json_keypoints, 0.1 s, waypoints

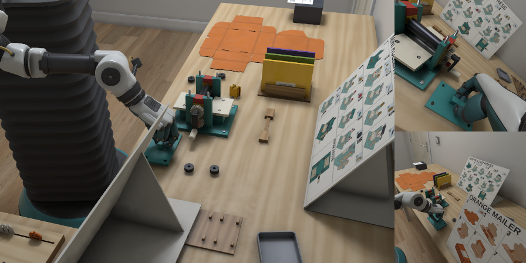R 421 -490 30, 0 1 -100, 97 -26 -1, 9, tips 15 35 124, 23 58 126, 6 58 125, -10 43 56, -22 42 51. Base. Camera 521 -1348 720, -1 79 -61, 100 0 -1
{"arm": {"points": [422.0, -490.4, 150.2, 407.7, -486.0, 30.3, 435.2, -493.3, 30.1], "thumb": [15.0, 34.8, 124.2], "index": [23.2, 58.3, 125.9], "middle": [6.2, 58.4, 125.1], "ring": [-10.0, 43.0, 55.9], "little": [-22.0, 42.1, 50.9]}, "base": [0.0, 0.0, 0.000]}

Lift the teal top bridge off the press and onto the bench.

{"arm": {"points": [421.5, -489.0, 147.8, 411.3, -486.3, 27.9, 430.6, -491.4, 27.8], "thumb": [17.5, 57.2, 114.7], "index": [21.9, 46.7, 121.0], "middle": [5.2, 47.6, 120.1], "ring": [-10.3, 42.4, 56.1], "little": [-21.6, 42.1, 50.8]}, "base": [-0.2, -0.1, -0.001]}
